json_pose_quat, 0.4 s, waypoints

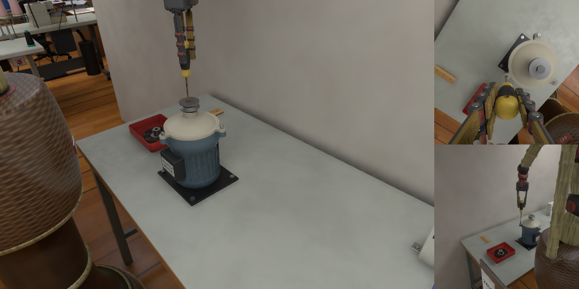R 547 4 368, 0 0 -100, -61 -79 0, 31. Base. Camera 278 -806 623, 33 76 -55, 90 -43 -5
{"arm": {"position": [0.547, 0.004, 0.368], "rotation": [0.001, 0.947, -0.322, 0.002], "gripper": 0.031}, "base": [0.000, 0.000, 0.000]}

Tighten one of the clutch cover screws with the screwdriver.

{"arm": {"position": [0.542, 0.003, 0.365], "rotation": [0.002, 0.690, -0.724, -0.001], "gripper": 0.000}}
